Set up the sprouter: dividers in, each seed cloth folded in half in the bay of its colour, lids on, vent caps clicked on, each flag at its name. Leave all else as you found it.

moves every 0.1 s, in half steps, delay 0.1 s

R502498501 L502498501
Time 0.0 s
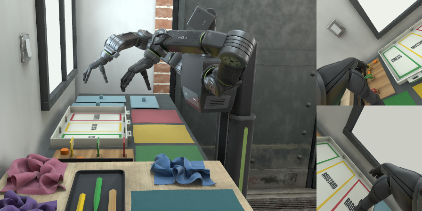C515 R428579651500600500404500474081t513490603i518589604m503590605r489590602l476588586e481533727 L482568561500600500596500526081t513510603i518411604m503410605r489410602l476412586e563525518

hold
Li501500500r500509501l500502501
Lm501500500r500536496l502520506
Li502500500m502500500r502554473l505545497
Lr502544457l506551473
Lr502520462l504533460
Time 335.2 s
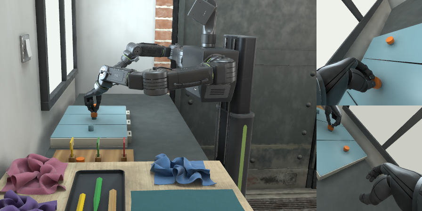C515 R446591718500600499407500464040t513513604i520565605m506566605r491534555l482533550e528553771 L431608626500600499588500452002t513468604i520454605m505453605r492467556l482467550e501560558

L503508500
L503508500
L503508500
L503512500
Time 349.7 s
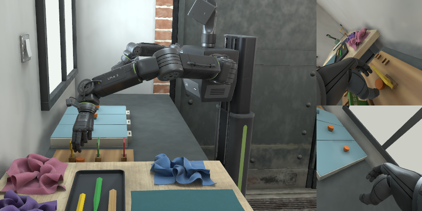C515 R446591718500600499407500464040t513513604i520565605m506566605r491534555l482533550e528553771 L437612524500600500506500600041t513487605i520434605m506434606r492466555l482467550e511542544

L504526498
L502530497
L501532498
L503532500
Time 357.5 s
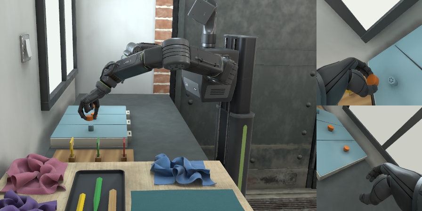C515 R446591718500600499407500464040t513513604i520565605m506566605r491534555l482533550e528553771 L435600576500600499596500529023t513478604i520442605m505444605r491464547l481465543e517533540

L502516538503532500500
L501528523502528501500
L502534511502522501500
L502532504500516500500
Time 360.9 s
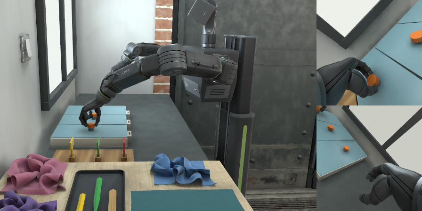C515 R446591718500600499407500464040t513513604i520565605m506566605r491534555l482533550e528553771 L435611584500600500600500502028t513481605i520440606m505442605r491464547l481465543e514538541

L503484502i500497500r500503503l500501502
L502486501t499502500r500501505l501502505
L502488501r500500503l500500503
Lr500500502l500500502
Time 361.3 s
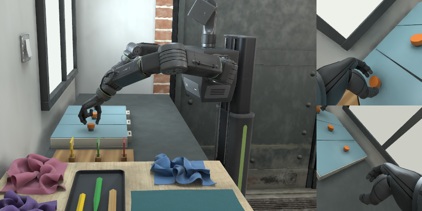C515 R446591718500600499407500464040t513513604i520565605m506566605r491534555l482533550e528553771 L435608584500600500600500502036t513484605i520436605m505437605r492466550l482466545e515537541

L503496500r500500502l500500501
Ll500500501
Lr500500502l500500501
Lr500500502l500500501
hold
Lt500495500i500505500m500505500l501501502
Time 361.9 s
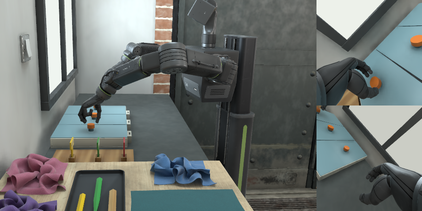C515 R446591718500600499407500464040t513513604i520565605m506566605r491534555l482533550e528553771 L435607584500600500600500502036t512485605i520436605m505437605r492466554l481467548e515537541

Lr500500501
Lt500495500i500505500m500505500
Lt500495500i500505500m500505500
Lt500495500i500505500m500505500
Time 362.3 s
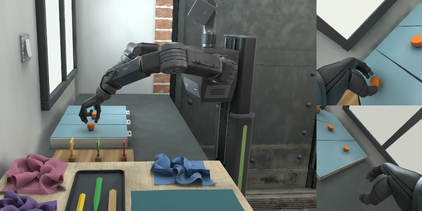C515 R446591718500600499407500464040t513513604i520565605m506566605r491534555l482533550e528553771 L435607584500600500600500502026t513480605i520442605m505442605r492466556l482467550e515537541

Lt500495500i500505500m500505500
Lt500496500i500505500m500505500
Lt500495500i500505500m500505500
Lt500495500i500506500m500506500
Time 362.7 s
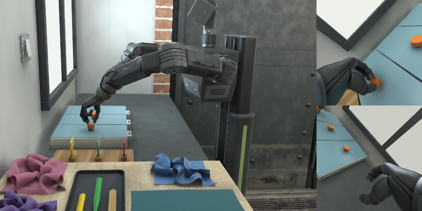C515 R446591718500600499407500464040t513513604i520565605m506566605r491534555l482533550e528553771 L435607584500600500600500502014t513474605i520448606m505448606r492466556l482467550e515537541

Lt500495500
Lt500495499i499503499m500503499
Lt501485494i498508497m500507496r500500498l500500498
Lt500499500i500501500m500501500r500500499l500499500
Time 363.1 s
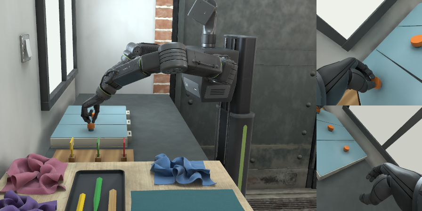C515 R446591718500600499407500464040t513513604i520565605m506566605r491534555l482533550e528553771 L435607584500600500600500502002t513468604i519453605m505454605r492466556l482467550e515537541

Li501499501m500499501r500500501
Lr500500501l500500501
hold
Lm500499500
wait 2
L503502500
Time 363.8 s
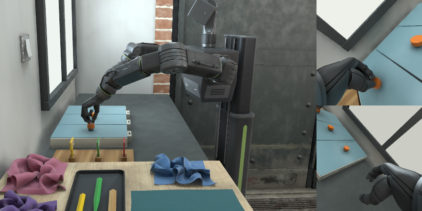C515 R446591718500600499407500464040t513513604i520565605m506566605r491534555l482533550e528553771 L435607584500600500600500502002t513468604i520454605m505453605r492466556l482467550e515537541

L503506500
L503510500
L501510498
L501510498
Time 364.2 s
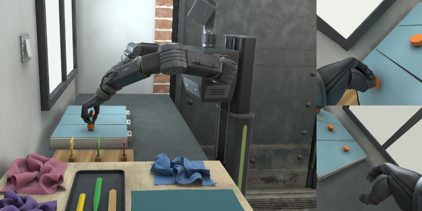C515 R446591718500600499407500464040t513513604i520565605m506566605r491534555l482533550e528553771 L435608585500600500600500502002t513468605i520454605m505453605r492466556l482467550e514537541

L502512497
L502514497i500499500
L502518497
L502520497
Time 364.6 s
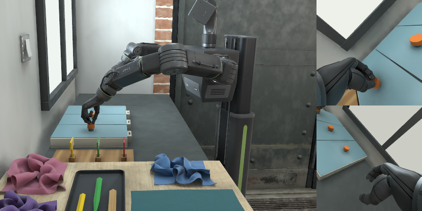C515 R446591718500600499407500464040t513513604i520565605m506566605r491534555l482533550e528553771 L435609585500600500600500502002t513468605i520454605m505454605r492466556l482467550e514538541

L502522497
Lm500499501
Li500498501
Lt500499500
hold
Lm501499501
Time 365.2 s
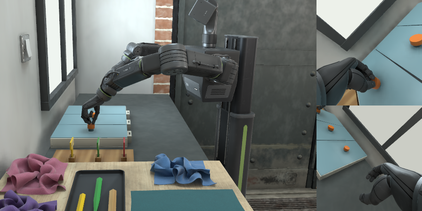C515 R447591718500600499407499464040t513513604i520565605m506566605r491534555l482533550e528553771 L435609585499600500600501502002t512468605i519454605m505454605r492466556l482467550e514538541

Lt501499500i501497501
L501518496
L501512496m500498502
L502506497
L502500497i501496501m500497502
L502496497t501499500
L502492497
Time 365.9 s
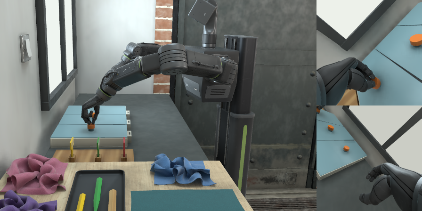C515 R446591718500600499407500464040t513513604i520565605m506566605r491534555l482533550e528553771 L435609585500600500600500502002t512468605i520453606m505454606r492466556l482467550e514538541

L502490497
Li500502500m500499500
Lt500501500m500501499
L503498500
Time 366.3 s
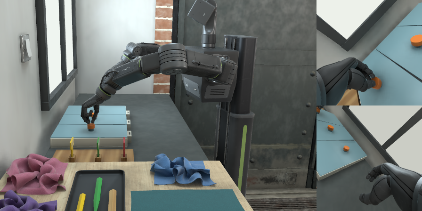C515 R446591718500600499407500464040t513513604i520565605m506566605r491534555l482533550e528553771 L435608584500600500600500502004t513467605i521451606m506452607r492466556l482467550e515537541

Li499501499m500501499
hold
Lt500502500i500498500m500498500
Lt500508500i500492500m500492500
Lt500513500i500487500m500487500
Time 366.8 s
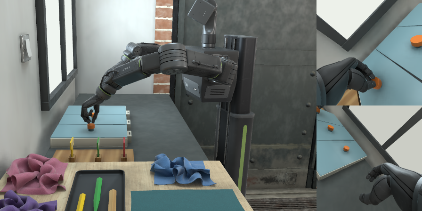C515 R446591718500600499407500464040t513513604i520565605m506566605r491534555l482533550e528553771 L435607584500600500600500502005t513469605i520452605m506452605r492466556l482467550e515537541

Lt500516500i500485500m500485500
Lt500511500
hold
hold
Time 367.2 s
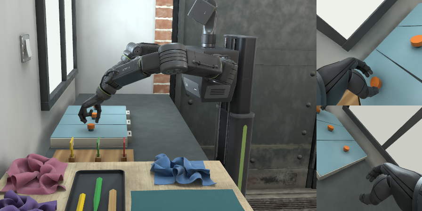C515 R446591718500600499407500464040t513513604i520565605m506566605r491534555l482533550e528553771 L435607584500600500600500502036t513485605i520437605m506436605r492466556l482467550e515537541

hold
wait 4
L503506500
L503512500
L503518500e494502505
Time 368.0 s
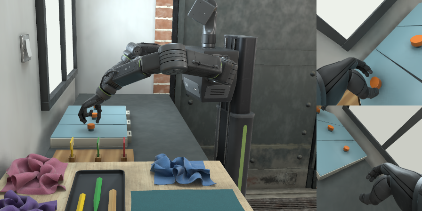C515 R446591718500600499407500464040t513513604i520565605m506566605r491534555l482533550e528553771 L435608584500600500600500502038t513486605i520436605m506435605r492466556l482467550e515537541

L501520498e495504504
L501518498
L503516500
hold
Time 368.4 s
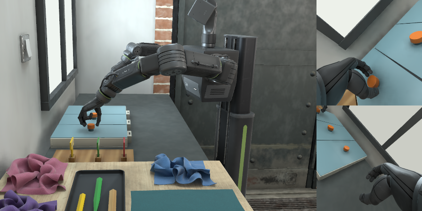C515 R446591718500600499407500464040t513513604i520565605m506566605r491534555l482533550e528553771 L435611584500600500600500502038t513486605i520436605m506435605r492466556l482467550e514538541

hold
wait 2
Lt500494500i500505500m500505500
hold
Lt500494500i500505500m500505500
